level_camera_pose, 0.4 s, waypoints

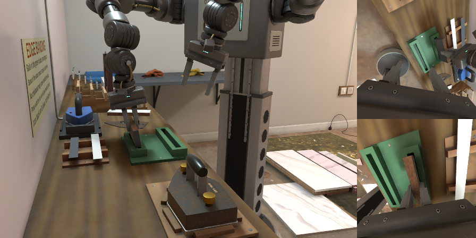R -146 285 945, 14 99 9, -94 16 -29, 16. L 55 145 899, -28 95 11, -88 -31 36, 68. Camera 367, 0 26 96, 100 -1 0
R464571486514599509406516471016 L514536475472595511412469536068

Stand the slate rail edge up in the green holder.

R464573486507600503405508471000 L514536475471595512412469536068
